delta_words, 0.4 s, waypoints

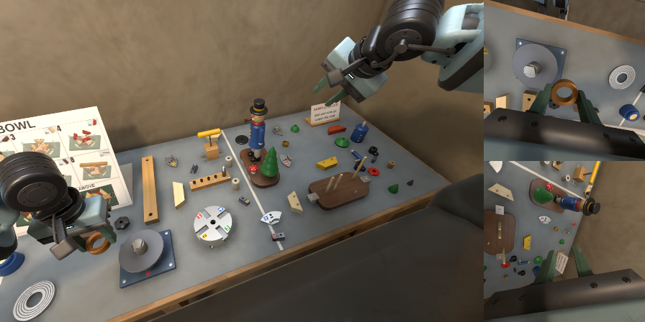R 197 251 468, -21 81 55, -71 -51 49, 33. L -317 458 202, -1 100 -1, -94 -1 -34, 47. Base. Head -20 45. Camera 572, 0 71 70, 100 0 0

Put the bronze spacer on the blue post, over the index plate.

R right 0 L right 49 up 8 away 55 tipaway 0 close 10 B500500500 E501500
